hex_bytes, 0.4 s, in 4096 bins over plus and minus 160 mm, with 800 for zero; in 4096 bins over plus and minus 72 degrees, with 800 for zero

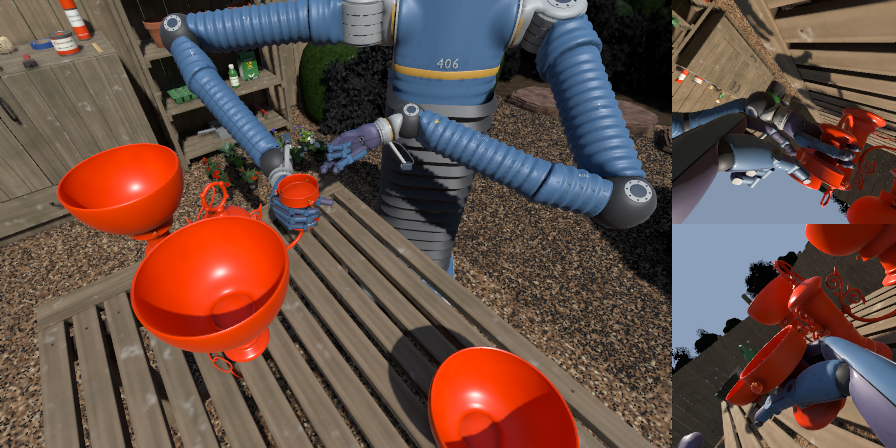R -57 495 545, 82 0 -57, -57 -1 -82, 28, tips 15 4 145, 22 51 142, 6 43 138, -11 56 139. L -26 445 640, -58 -5 -81, 76 -39 -52, 9, tips 23 -22 145, 23 -61 142, 5 -31 67, -8 -29 61. Camera 651, -2 70 71, 100 3 0

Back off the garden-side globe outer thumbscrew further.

800800802800800800E4A8008008008008008008008008008008008007CE70085E747840CDCEC2800800800800800800800800800800800800
